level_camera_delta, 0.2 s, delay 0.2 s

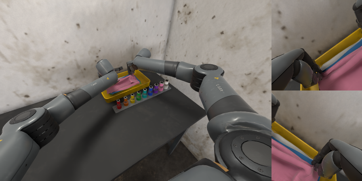R -41 454 689, -10 99 6, -52 -11 85, 0, tips 13 42 121, 24 50 125, 6 58 122, -13 49 121. L -201 459 590, -2 99 11, 52 10 -85, 0, tips 18 -38 123, 24 -52 125, 6 -48 124, -13 -47 120. Base. Camera 1311, 0 68 74, 100 0 0

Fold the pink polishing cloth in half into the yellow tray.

R499502502500500500500t508525488i498479489m500496499r500501500 L499502502500500500500t504468484i498524488m500510494r500500500 B500500500
